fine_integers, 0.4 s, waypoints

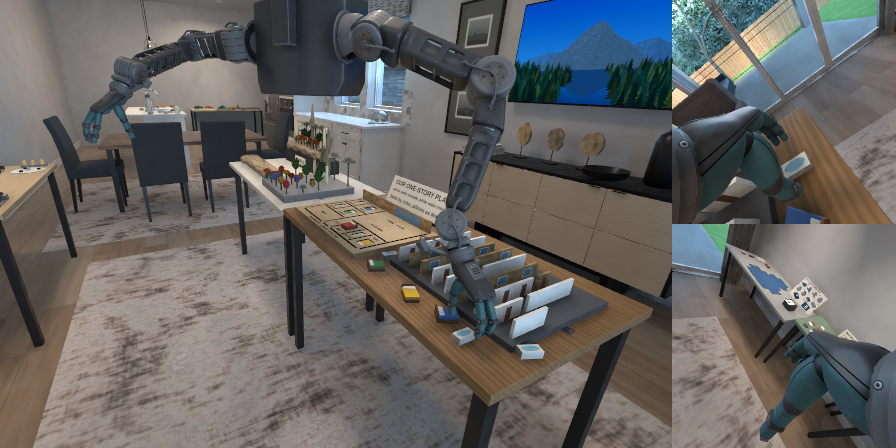R 391 -471 1207, 0 0 -100, 100 -1 0, 96, tips 15 -12 123, 21 106 124, 4 106 125, -13 107 122. L 255 627 874, 1 0 -100, -52 -85 0, 68, tips 15 -5 124, 24 -88 125, 6 -89 125, -10 -40 66. Base. Camera 970 706 1366, -79 -48 -37, -52 85 2
39095,-47116,120670,-22288,-22137,-23,9600,1496,-1203,12307,2110,10564,12424,395,10633,12532,-1254,10668,12163,25455,62671,87394,30219,-8520,114,6810,1498,-528,12414,2409,-8812,12516,616,-8864,12505,-1003,-4044,6593,0,0,0

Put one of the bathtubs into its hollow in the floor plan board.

39076,-47151,120681,-22288,-22138,-21,9600,1492,-1200,12307,2112,10562,12425,393,10631,12533,-1256,10666,12164,25182,63056,84318,30297,-8411,32,5062,1508,-1435,12416,2407,-7820,12516,612,-7963,12508,-1004,-4051,6540,2,-3,3
